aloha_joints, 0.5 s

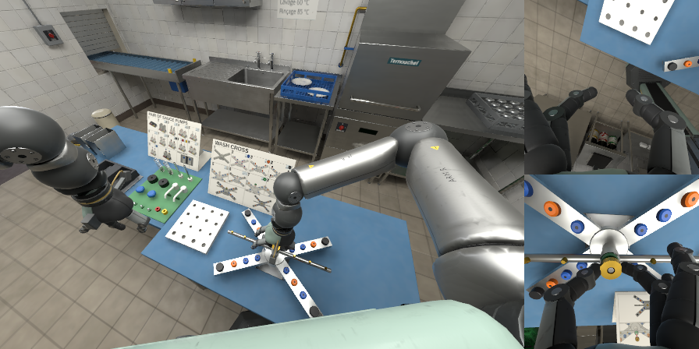R joints 88 27 -110 126 -70 -15 117, 362 -86 151, 2 5 -100, 36 93 6, 22, tips 0 -22 145, 23 78 145, 0 18 146, -23 78 145. L joints 136 60 -129 135 -81 14 -122, 391 319 334, 2 9 -100, -18 -98 -9, 38, tips 0 29 145, 23 -102 129, 0 -27 146, -23 -102 130. Torso joints 912. Base. Head -7 47. Camera 134 -9 778, 68 -8 -73, -12 -99 0
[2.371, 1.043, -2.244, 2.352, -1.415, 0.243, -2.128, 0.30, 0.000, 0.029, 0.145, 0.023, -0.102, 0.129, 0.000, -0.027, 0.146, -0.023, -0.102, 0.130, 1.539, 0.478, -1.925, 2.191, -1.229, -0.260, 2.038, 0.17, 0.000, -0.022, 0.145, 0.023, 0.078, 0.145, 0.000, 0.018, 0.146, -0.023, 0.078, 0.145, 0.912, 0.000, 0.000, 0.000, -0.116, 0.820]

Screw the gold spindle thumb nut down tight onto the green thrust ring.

[2.365, 1.042, -2.247, 2.351, -1.411, 0.235, -2.127, 0.30, 0.000, 0.029, 0.145, 0.023, -0.102, 0.129, 0.000, -0.027, 0.146, -0.023, -0.103, 0.129, 1.550, 0.444, -1.947, 2.198, -1.239, -0.293, 2.757, 0.07, 0.000, -0.020, 0.144, 0.023, 0.078, 0.145, 0.000, 0.016, 0.145, -0.023, 0.078, 0.145, 0.915, 0.000, 0.000, 0.000, -0.115, 0.820]
